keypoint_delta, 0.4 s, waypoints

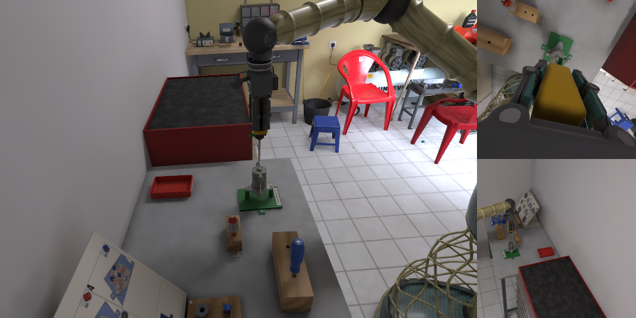R 48 374 731, 0 100 0, -12 0 99, 42. Camera 695, -2 57 82, 100 4 0

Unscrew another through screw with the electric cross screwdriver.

R502521468495501510508500491
